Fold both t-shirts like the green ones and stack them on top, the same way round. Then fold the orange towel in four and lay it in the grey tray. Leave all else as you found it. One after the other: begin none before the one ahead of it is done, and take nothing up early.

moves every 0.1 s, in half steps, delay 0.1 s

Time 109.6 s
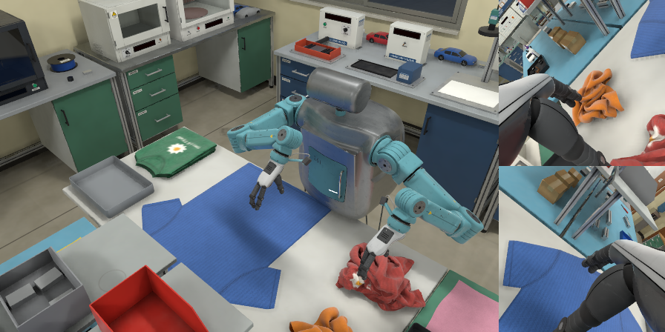C537 R510735519500600500423500436096t515488623i521606624m504606625e486716586 L587749458500600500577500564096t515512623i521394624m504394625e663742488

hold
R489498506500504500500
R469496517500510500500e480486523
R455494529500516500500e470470538
R448492536500518500500e466460547
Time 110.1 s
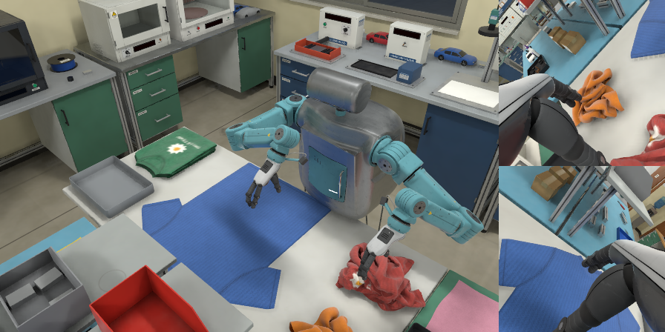C537 R506734521500600500420500440096t515488623i521606624m504606625e485715588 L587749458500600500577500564096t515512623i521394624m504394625e663742488

R443492540500520500500e467458552
R440492543500522500500e469456556
R438492549500524500500e472454558
R437490553500524500500e476454563
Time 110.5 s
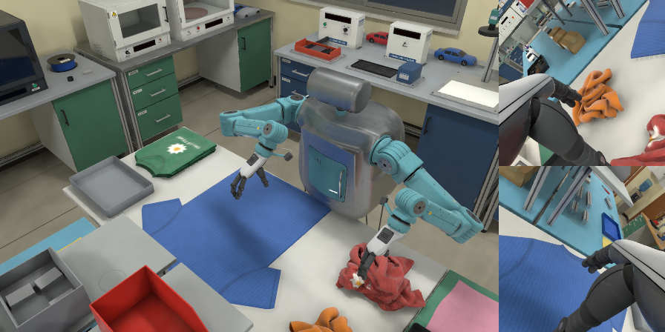C537 R494733530500600500412500453096t515488623i521606624m504606625e477707599 L587749458500600500577500564096t515512623i521394624m504394625e663742488

R436490559500526500500e479452570
R435490563500528500500e484448572
R433490566502530500500e490444573
R434488568502530500500e499444573
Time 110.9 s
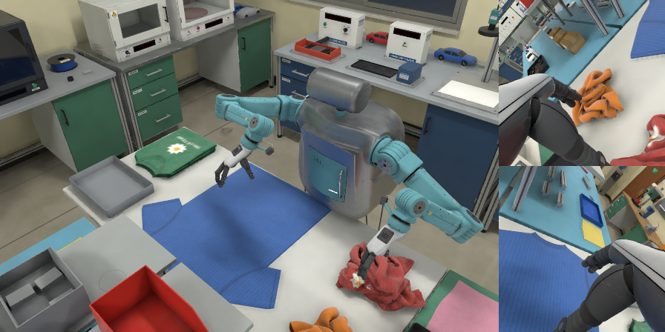C537 R480731543500600500404500472096t515488623i521606624m504606625e473696613 L587749458500600500577500564096t515512623i521394624m504394625e663742488

R436488571500530500500e503450571
R436490573500532500500e503464567
R435490575500532500500e503474567
R435490577500532500500e504484561
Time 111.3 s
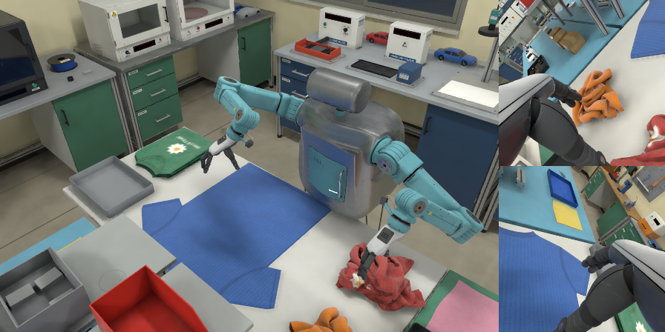C537 R466729558500600500400500495096t515488623i521606624m504606625e473686629 L587749458500600500577500564096t515512623i521394624m504394625e663742488

R439490577500532500500e503494557
R441492580502534500500e506494554
R444490582502534500500e510490554
R452490585502534500500e514486555
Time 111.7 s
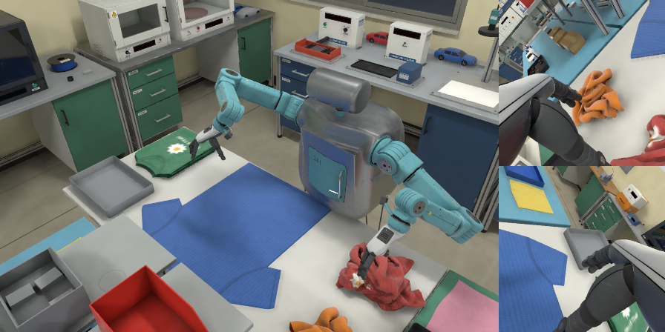C537 R452727575500600500402500519096t515488623i521606624m504606625e473684642 L587749458500600500577500564096t515512623i521394624m504394625e663742488

R459492589500534500500e514492555
R463492589500534500500e510506554
R469494590502532500500e508516554
R474494589502530500500e510518554
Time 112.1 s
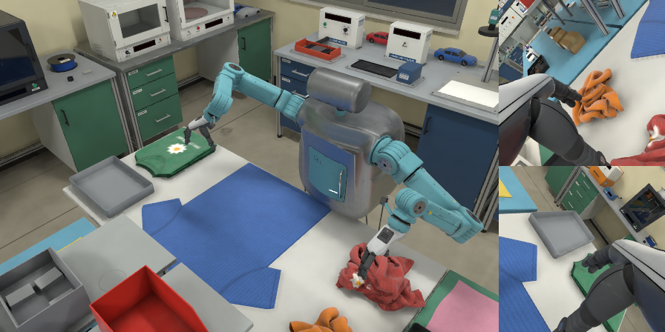C537 R444725594501600499410501543096t515488623i521606624m504606625e476683654 L587749458500600500577500564096t515512623i521394624m504394625e663742488

R480492590502530502500e512518553
R484494589502530500500
R486494585500528500500e517514547
R487496581500526500500e523500544
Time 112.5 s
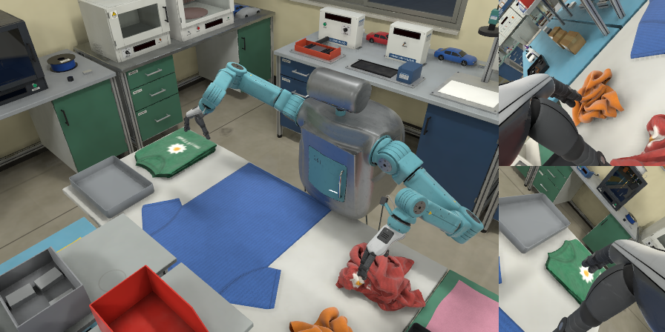C537 R439724613500600500421500562096t515488623i521606624m504606625e478687666 L587749458500600500577500564096t515512623i521394624m504394625e663742488

R490496575502524500500e526494541
R493496570502522500500e525492534
R496496564502520500500e523494532
R495496558500518500500e522494528
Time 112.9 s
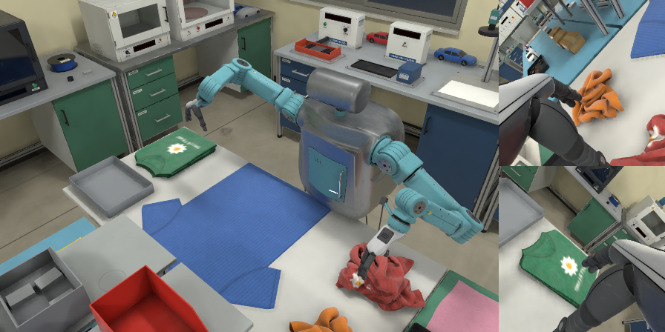C537 R437723629500600500433500574096t515488623i521606624m504606625e483687675 L587749458500600500577500564096t515512623i521394624m504394625e663742488

R496498540500512500500e516494517
R497500516502506500500e505498505
R498500502502502500500
hold
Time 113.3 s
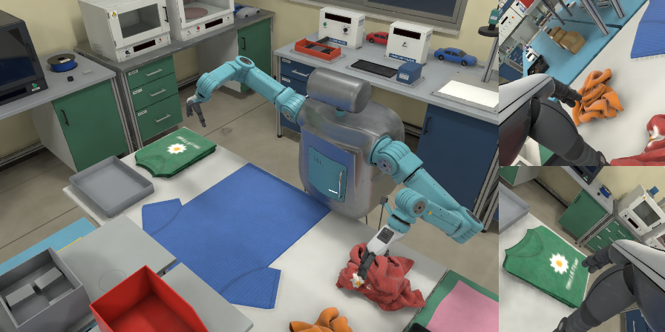C537 R437722636500600500439500579096t515488623i521606624m504606625e487687679 L587749458500600500577500564096t515512623i521394624m504394625e663742488

hold
hold
B500499500
B497493502
B492482506
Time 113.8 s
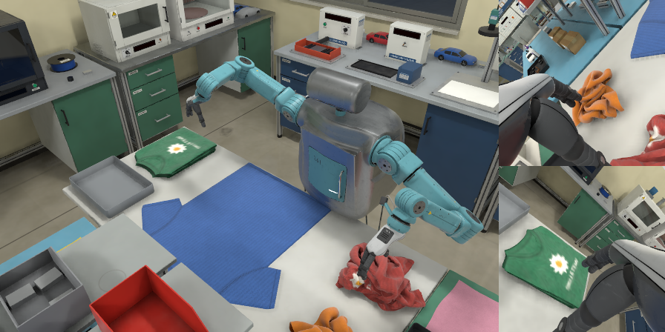C537 R436722636500600500439500579096t515488623i521606624m504606625e486687679 L587749458500600500577500564096t515512623i521394624m504394625e663742488

B486469510
R499502506 B481459513
B478451515
B477446517
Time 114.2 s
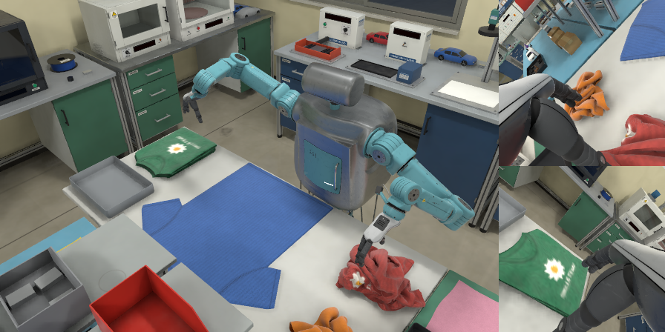C537 R431722646500600500437500577096t515488623i521606624m504606625e481687689 L587749473500600500575500566096t515512623i521394624m504394625e662742503

B476443517
B476444517
B477447517
B480454515
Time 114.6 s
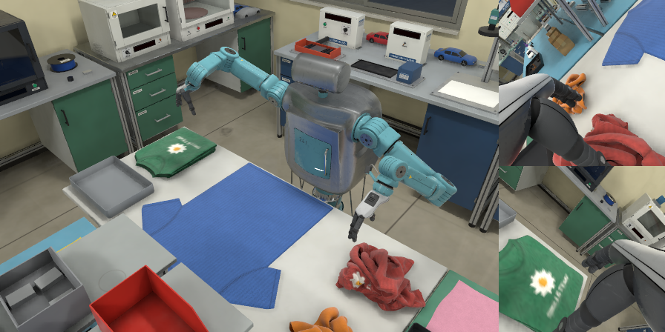C537 R421722664500600500433500574096t515488623i521606624m504606625e469687708 L586749499500600500571500570096t515512623i521394624m504394625e660742532

B483462512
B488473508
B493484505
hold
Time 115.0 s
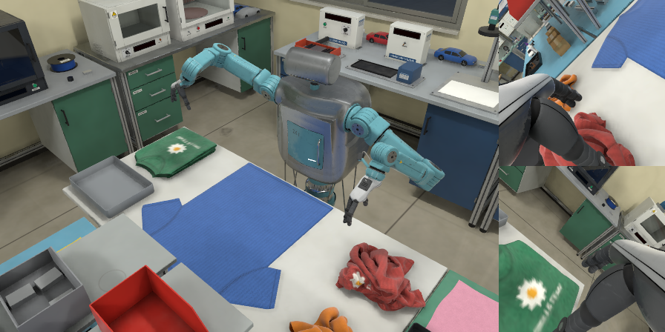C537 R415722674500600500430500572096t515488623i521606624m504606625e460687721 L585749515500600500569500572096t515512623i521394624m504394625e657742553

hold
hold
hold
hold
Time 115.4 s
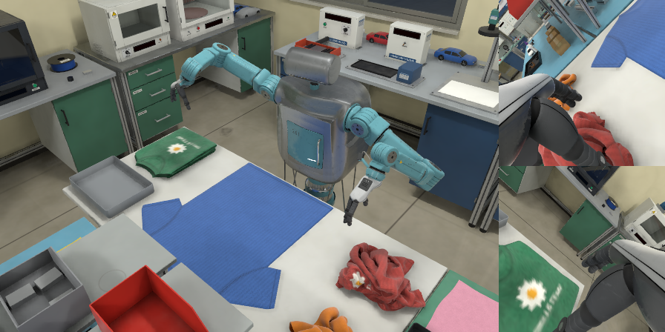C537 R415722673500600500430500571096t515488623i521606624m504606625e459687722 L585749514500600500569500572096t515512623i521394624m504394625e657742554

hold
hold
R496502487500494500500t500504501i500496501m500496500 L482502511500506500500t500496501i500504501m500504500
R490504476500488500500t500510501i500490501m500490500e490504486 L462506522500514500500t500490501i500510501m500510500
R485506467500484500500t500511501i500488501m500488500e487508482 L449508526500520500500t500489501i500512501m500512500
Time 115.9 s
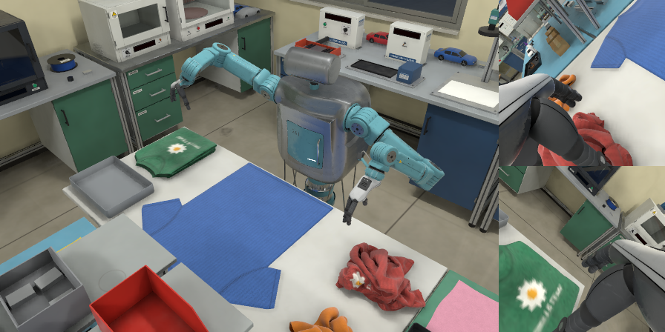C537 R414722673500600500429500570096t515489623i521605625m504606625e459686722 L584749516500600500570500571096t515511623i521395625m504394625e657742554

R483510465500482500500t500512500i500488500m500488500e487508482 L445508530500522500500t500488500i500512500m500512500
R484510461500480500500t500512500i500489500m500488500e487506480 L442508535500522500500t500488500i500511500m500512500
R484510459500480500500t500512500i500489500m500488500e487506480 L439508537500524502500t500488500i500511500m500512500
R487510466500484500500t500513500i500489500m500488500e489508482 L449506530500520502500t500487500i500512500m500512500
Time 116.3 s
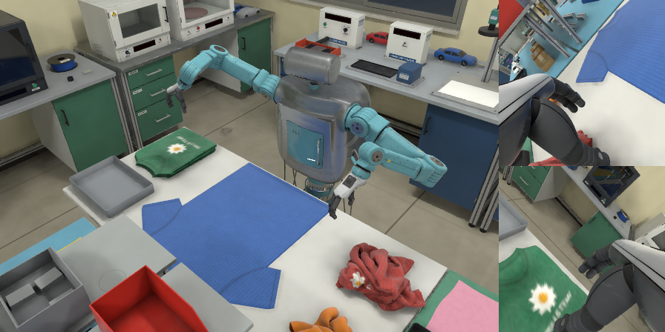C537 R411724665500600501420500561072t515503624i521589625m504591625e456688718 L572751522501600500580500560072t515497624i521411625m504409625e656733549

R490508474498488500500t500504500i500499500m500499500 L460504524500516502500t500496500i500501500m500501500e493442483
R491506478498488502500t501517498i500491499m500496499 L468506523502514502500t501483498i500509499m500504499e486472486
R491506478500488502500t500502500i500496500m500496500 L468506521502512502500t500498500i500504500m500504500
R489510470500484500500t500502500m500495500 L455508529502518502500t500498500m500505500
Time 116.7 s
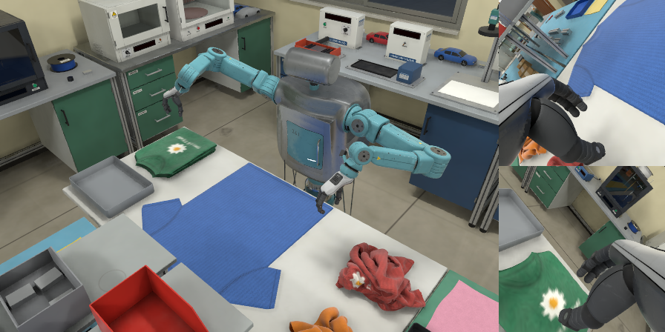C537 R409726659500600500414500552053t515514624i521581625m504583625e454689714 L563752528501600500587500549052t515486624i521419626m504417625e655721546

R485516457500480500500t500499500i500499500m500499500 L438512543500526500500t499501500i500501500m500501500
R480520448500474500500t500499500i501500500m500498500 L429512553500530500500t500501500i500499500m500502500
R480522446498472500500i501500500 L426512557500532500500
R482522447498472500500i500501500 L427514561500534500500i500499500
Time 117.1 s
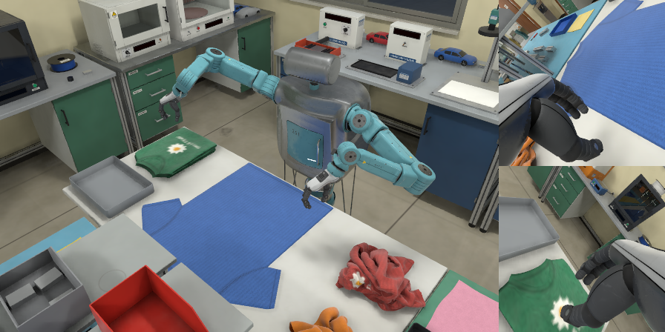C537 R405729650500600501408500539044t516518624i521576625m504579625e453688710 L551754536500600500594500533044t515482624i521424625m504421625e640736539

R483524445498472500500i499500500 L429516566500534500500
R483526443500470500500 L430516570500534500500
R483528443500470502500 L430516572500536500500
R483530443498470502500 L431518576500534502500
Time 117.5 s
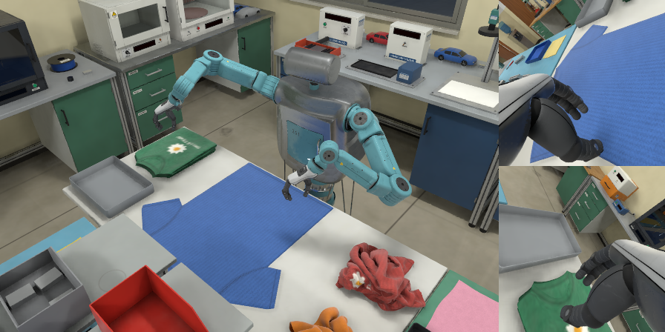C537 R402734638501600501402501518044t516517624i521577625m504577625e451688703 L536758550501600500600499509044t515483624i521423625m504423625e620745536

R483530445498468500500 L435518579502532502500
R485530443498468500500 L438518583502530500500
R487532441498470502500 L438516585500528500500
R487536441500470502500 L439518590500526502500
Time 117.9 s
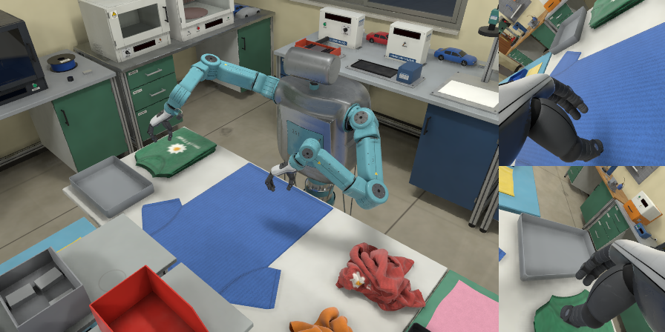C537 R398741626501600500400501495044t516517624i521577625m504577625e449690696 L521761567500600500599500484044t515483624i521423625m504423625e601751538

R487538441500468500500 L443516592500528502500
R489540440498468500500e494510459 L445518592502528500500
R489542440498470500500e496512459 L447518593502526500500
R489542444498470502500 L451518591500526502500
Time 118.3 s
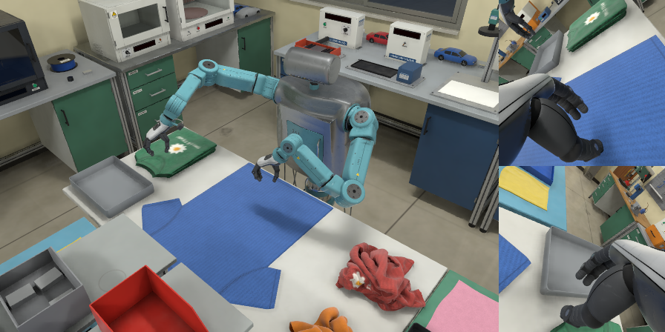C537 R396749613501600501404501472044t516517624i521577625m504577625e447693688 L509765587501600500593499464044t515483624i521423625m504423625e583753544

R490546446498470500500 L453520592500526502500
R492548450500472500500 L456522588502526502500
R493548452500472502500 L458522584502524500500
R493548456498472502500 L463522579500524500500
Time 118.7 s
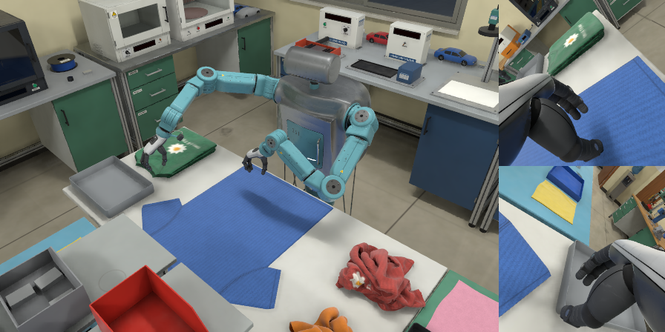C537 R394758601501600501412501452044t516517624i521577625m504577625e446699678 L498770606500600500585500447044t515483624i521423625m504423625e568755554

R494548463498474500500 L466524576500524502500
R495550469500478500500 L473528571502518502500
R495550471500484502500 L477530567502510500500e469496531
R496552475500488502500 L482532564e469482517
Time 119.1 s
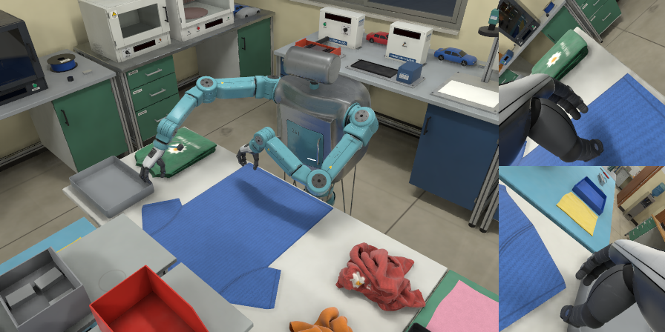C537 R392769593501600501423501436044t516517624i521577625m504577625e446707671 L491775622500600500575500434044t515483624i521423625m504423625e558755564

R496554477498490500500 L484536562500504502500e472476512
R497554481498492500500 L489538557e474476510
R497552483500494500500 L494538552502502500500e476474510
R498550488500496500500 L496538548502502500500e478478513
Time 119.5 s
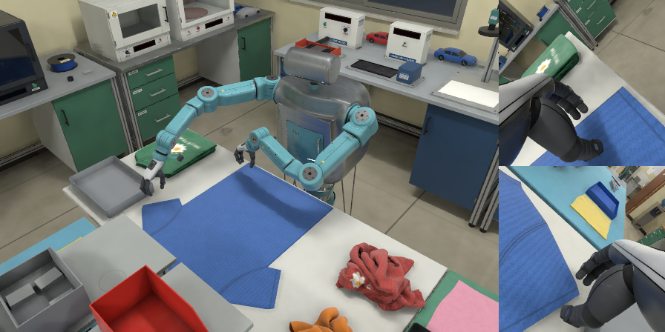C537 R392780588500600500428500430044t516517624i521577625m504577625e448715664 L487783636500600499573500431044t515483624i521423625m504423625e552751567

R498546489500496502500 L497534542e483490520
R497532493500496502500 L498522528
hold
R500502500 L500502502
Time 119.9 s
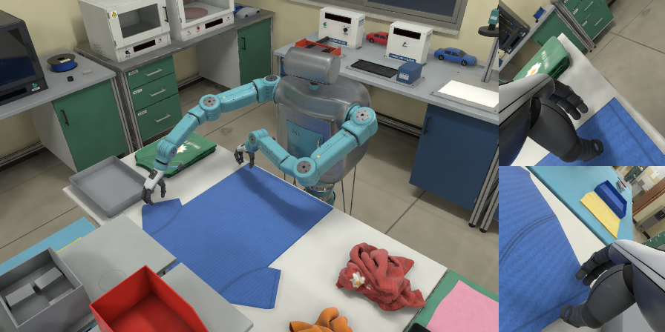C537 R391790586500600500431500428044t516517624i521577625m504577625e450722659 L486790644500600500572500431044t515483624i521423625m504423625e548748571

L500500500
hold
R500506500 L502506498
R500512500 L505514497
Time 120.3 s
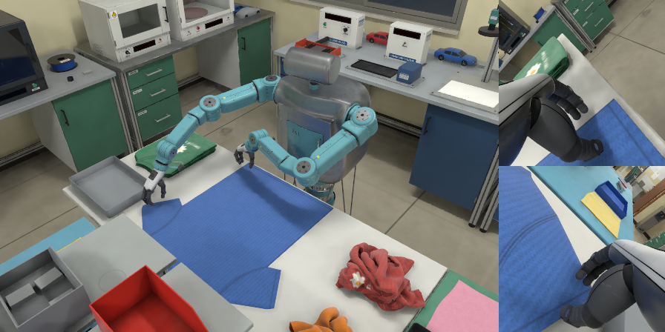C537 R391790586500600500431500428044t516517624i521577625m504577625e450722659 L486790645500600500572500431044t515483624i521423625m504423625e548748571

R498518500 L505520497
R498520500 L505520497
R500516500 L505514497
hold
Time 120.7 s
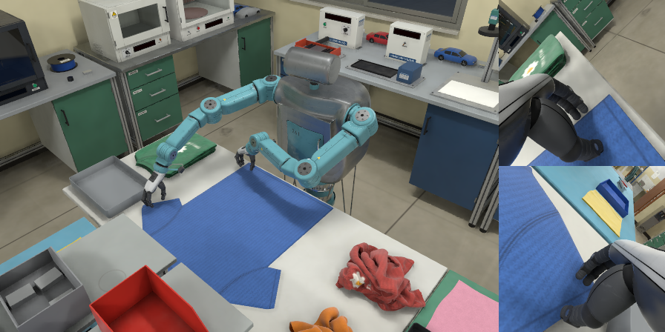C537 R391793586500600500431500428044t516517624i521577625m504577625e451725657 L487793644500600500572500431044t515483624i521423625m504423625e549750571

hold
hold
R500502500 L500502500
R500504500 L500504500
R500506500
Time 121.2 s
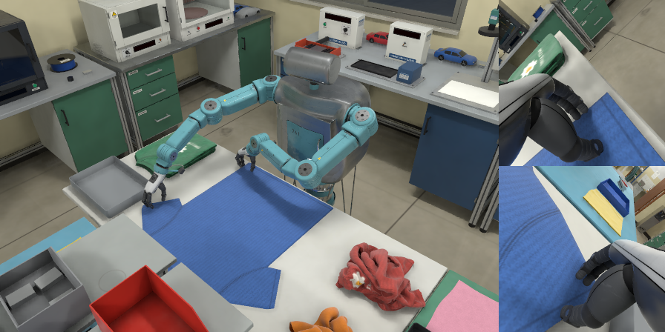C537 R391794586500600500431500428044t516517624i521577625m504577625e451726657 L488794644500600500572500431044t515483624i521423625m504423625e550751570

R500506500 L500502500
R500508500 L500502500
R500508500 L500504500
R500506500
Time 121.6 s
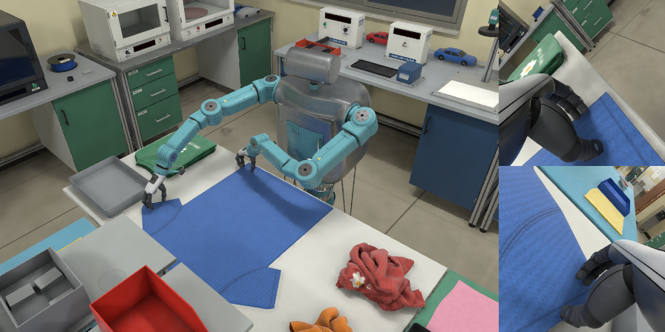C537 R391796586500600500431500428044t516517624i521577625m504577625e452727657 L488795644500600500572500431044t515483624i521423625m504423625e550751570

R500506498 L500502500
R500506498 L500502500
R500508500 L500504500
hold
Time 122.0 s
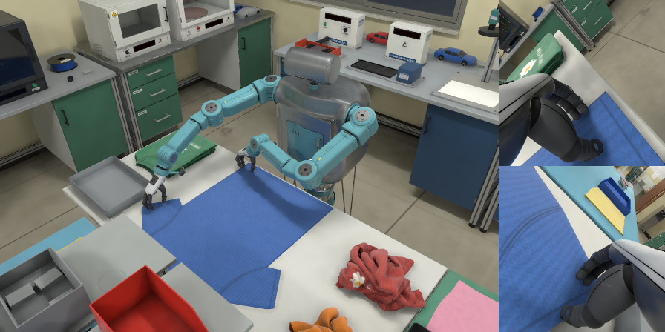C537 R391797586500600500431500428044t515517624i521576625m504577625e452728656 L488795644500600500572500431044t515483624i521423625m504423625e550751571

Ri501501500 L498504500
R500510500
L500502500
Rt500500501m500501501 L500502500
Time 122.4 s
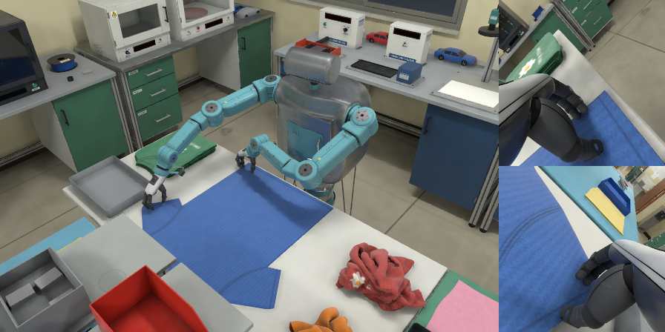C537 R391797585500600500431500428045t515517624i521576625m504576625e452728655 L488796644500600500572500431044t515483624i521423625m504423625e550751571

L498504498
R502508502
hold
R500510502m500501500
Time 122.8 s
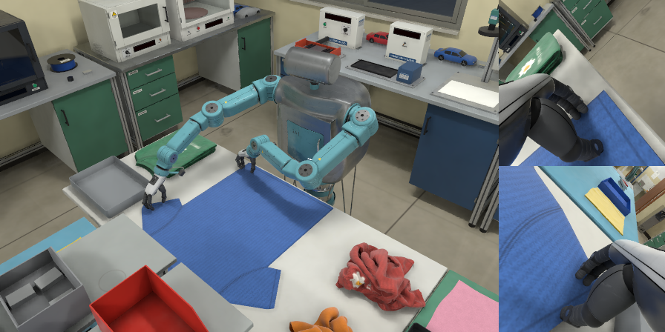C537 R391796585500600500431500428045t515517625i522577625m504577626e452728655 L488796644500600500572500431044t515483624i521423625m504423625e550752571

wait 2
Ri499500500
L500502500
Rt500500499 L500504500
L500506500
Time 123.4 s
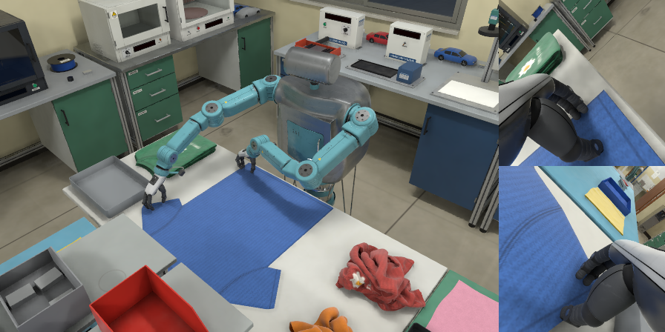C537 R391796585500600500431500428045t515517625i521577625m504577625e452728655 L488797644500600500572500431044t515483624i521423625m504423625e550752571

hold
R500510502m500501500 L500506500t500501500
hold
Ri501500500
R500510502
Rt500500501m500502501 Lt500501501m500499501
hold
Ri500499501m500501501 Lt500500501i500501500m500500501
Rt500505500i500495500m500495500 Lt500495500i500505500m500505500
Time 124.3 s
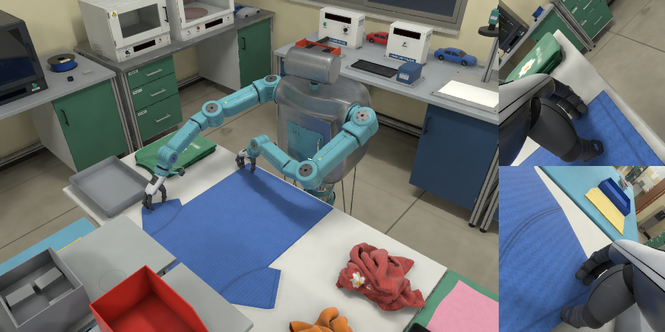C537 R391797585500600500431500428045t515517624i522577625m504577625e452728655 L488797644499600500572501431045t515483625i521423625m504424625e550752571

hold
Rt500505500i500494500m500495500 Lt500494500i500505500m500506500
Rt500505500i500495500m500495500 Lt500495500i500505500m500505500
R500512502t500505500i500495500m500495500 Lt500495500i500505500m500505500
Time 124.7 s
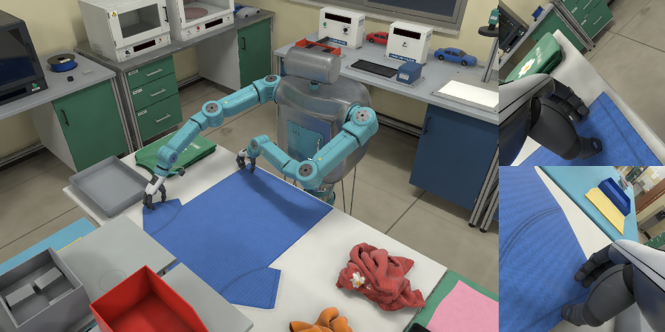C537 R391797585500600500431500428037t515519625i522572626m504572625e452728655 L488797644500600500572500431036t515480625i521428625m504429625e550752571

Rt500505500i500494500m500495500 L498506500t501494500i500505500m500505500
Rt500505500i500494500m500495500 Lt501494500i500505500m500505500
Rt500506500i500494500m500495500 Lt501493499i500505500m500505500
Rt500506500i500494500m500495500 Lt500493499i500505500m500505500
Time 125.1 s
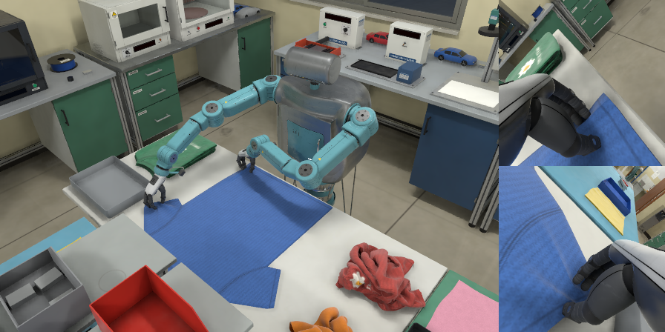C537 R391796585500600500431500428028t515522625i522565626m504566625e452728655 L488797644500600500572500431026t515476625i521434625m504435625e550752571

R500512502t500506500i500494500m500495500 Lt500493499i500505500m500505500
Rt501507500i500494500m500495500 Li500505500m500505500
Rt501507500i500494500m500495500 Lt501496500i500505500m500505500
Rt501507499i500493499m500495500 Lt501496500i500505500m500505500
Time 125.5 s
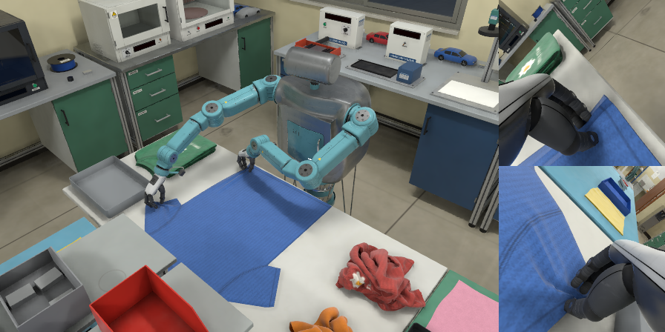C537 R391796585500600500431500428016t515528625i522559626m504560625e452728655 L488797644499600500572500431015t514470624i521440625m504441625e550752571

R500512502t500507499i499493499m500495500 Lt501495500i500505500m500505500
Rt500507500i499494500m500495500 L500508498t500495500i500505500m500505500
Rt500505500i500495500m500495500 Lt500494500i500506500m500505500
Rt500505500i500495499m500495500 Lt500493500i500506500m500505500
